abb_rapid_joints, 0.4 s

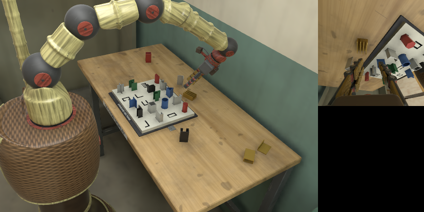R joints 2 44 26 53 25 80 40, 691 97 112, -34 43 -84, -79 -62 1, 47. Torso joints 268. Base. Camera 70 -939 876, 32 72 -61, 93 -37 4
MoveAbsJ [1.7,44.3,26.2,53.2,25.0,79.8,40.4], vmax, fine, tool0;
g_MoveTo 46.7;
Set_torso [268.3];
Set_base [0.0,0.0,0.0];

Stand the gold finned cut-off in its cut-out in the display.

MoveAbsJ [7.6,62.6,18.1,38.9,34.2,90.2,44.4], vmax, fine, tool0;
g_MoveTo 55.3;
